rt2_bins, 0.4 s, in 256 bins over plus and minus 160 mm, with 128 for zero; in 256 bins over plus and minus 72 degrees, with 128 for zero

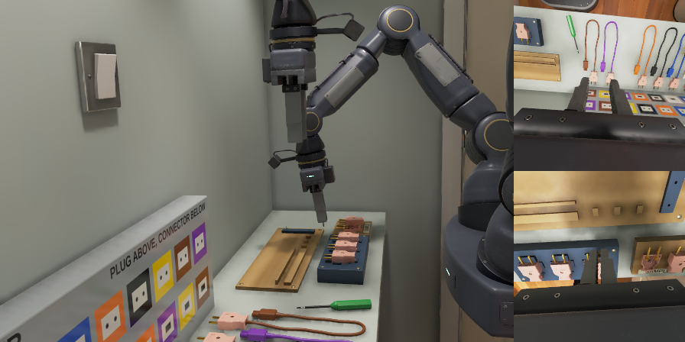R 438 -144 83, -15 1 -99, 3 -100 -1, 4. L 413 269 327, -1 0 -100, 0 100 0, 30. Base. Camera 269 1054 417, 25 -95 -18, -97 -25 -5

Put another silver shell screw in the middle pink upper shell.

0 94 178 127 129 136 130 255 128 128 128 128 128 128 186 128 128 128
